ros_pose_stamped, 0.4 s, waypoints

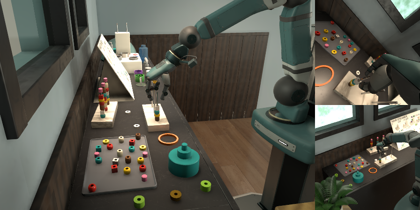R 541 -124 126, -2 -7 -100, 98 -18 0, 13, tips 15 27 124, 16 67 126, 7 44 70. Base. Camera 802 690 454, -28 -88 -39, -95 31 0
pose: {position: {x: 0.5411, y: -0.1245, z: 0.1256}, orientation: {x: 0.769, y: 0.639, z: -0.028, w: 0.020}}
gripper: {position: 0.0133}
thumb: {thumb_x: 0.0154, thumb_y: 0.0272, thumb_z: 0.1245}
index: {index_x: 0.0156, index_y: 0.0672, index_z: 0.1259}
middle: {middle_x: 0.0065, middle_y: 0.0439, middle_z: 0.0703}
base: {forward: 0.0000, left: 0.0000, turn_left: 0.000}

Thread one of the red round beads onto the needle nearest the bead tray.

pose: {position: {x: 0.5439, y: -0.1180, z: 0.1524}, orientation: {x: 0.760, y: 0.649, z: -0.029, w: 0.022}}
gripper: {position: 0.0138}
thumb: {thumb_x: 0.0154, thumb_y: 0.0266, thumb_z: 0.1244}
index: {index_x: 0.0156, index_y: 0.0669, index_z: 0.1259}
middle: {middle_x: 0.0065, middle_y: 0.0438, middle_z: 0.0733}
